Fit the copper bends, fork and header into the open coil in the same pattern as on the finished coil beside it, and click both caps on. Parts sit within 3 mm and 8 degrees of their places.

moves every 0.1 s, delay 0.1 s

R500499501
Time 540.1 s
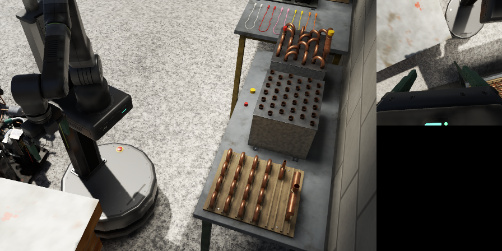C548 R395717427500600500554500584110e400625513

B503502502
B509508506
B518516511
R504500502 B527524517
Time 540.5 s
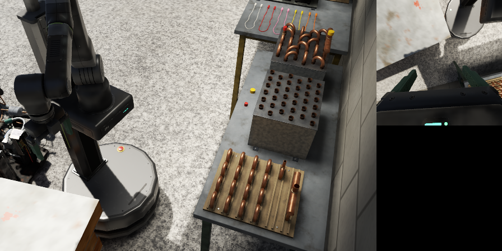C548 R401716428500600500552500585110e405625514

B535531522
B541536525
B545540528
B547542530
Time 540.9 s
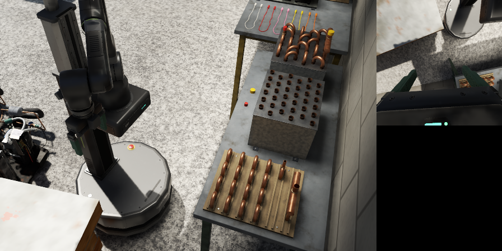C548 R434717433500600500546500589110e431625520

B547542530
B545541529
B542538527
B538534524
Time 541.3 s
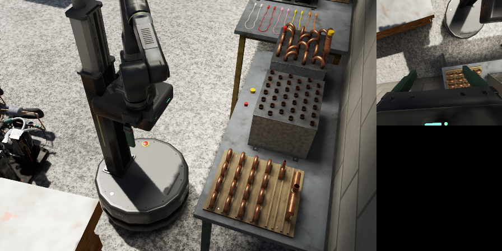C548 R471717443500600500537500593110e459625529

B532528520
B524521515
B515514510
B507506505
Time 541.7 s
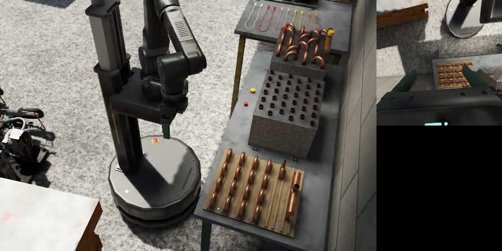C548 R491717450500600500533500594110e475625535

hold
hold
hold
hold
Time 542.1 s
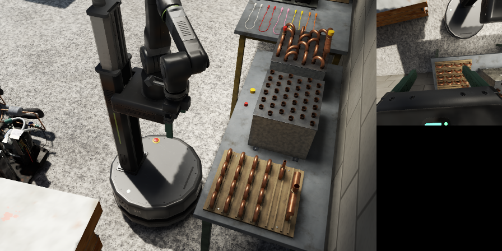C548 R491717450500600500533500595110e475625535

R509500504
R517500506500499500491
R527502509500495500500
R534504511500490500476
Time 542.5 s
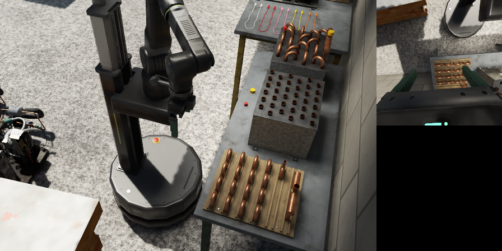C548 R498717452500600500530500596102e477625536

R537507512500486500500
R537508511500483500486
R537509511500482500500
R536509511500481499485
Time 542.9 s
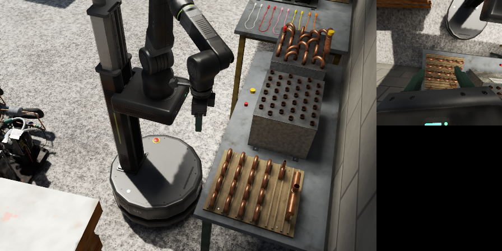C548 R514721457499600500506500600072e482626535

R536511511500481499500
R536512511500482499486
R535512511500482500500
R534512511500482500487
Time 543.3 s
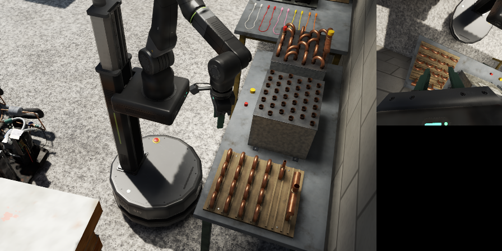C548 R530726462499600500477500597043e489627534

R535513511500482499500
R534514511500482499500
R534515510500482499500
R534515510500482500500
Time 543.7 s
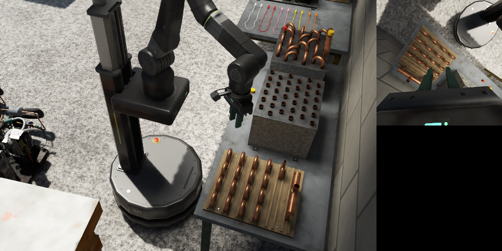C548 R545733466500600500451500587030e497630532

R533516511500481500500
R533516511500481499500
R533517510500482499500
R532518510500482499500
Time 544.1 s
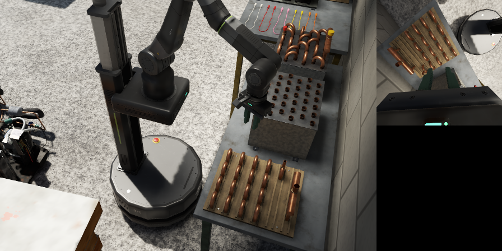C548 R561740471499600500428499570030e507634530

R532518510500482499500
R531519510500482500500
R530521510500482500500
R529522509500482499500
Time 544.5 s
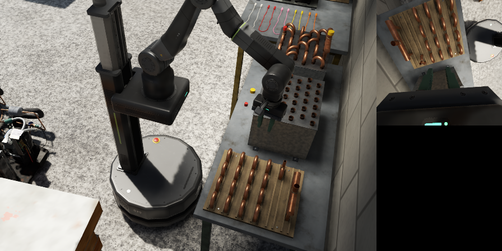C548 R573748474499600500413499550030e515639528

R529524509500486499500
R527527509500491500500
R519527506
R511523504499499499500
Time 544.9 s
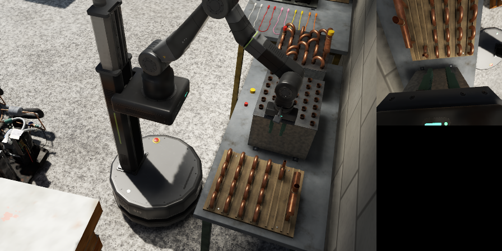C548 R586761478499600501406499533030e529648526

R504516502
R500510501
R499505500
hold
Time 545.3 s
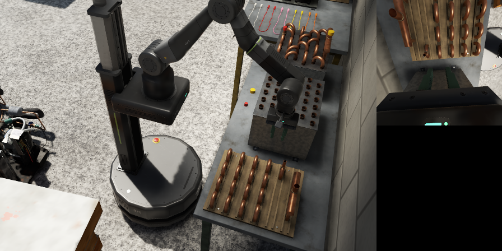C548 R588767478500600500406500533030e532651526

hold
R499499501
hold
hold
R499499501
R498498501
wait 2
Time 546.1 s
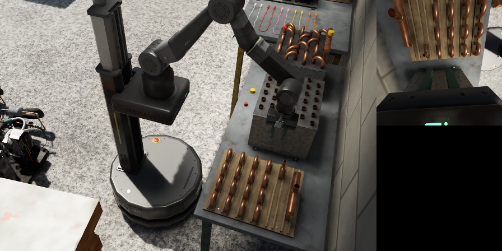C548 R587766479500600500406500533030e531650526

hold
R499507499
R498516498
R498526496
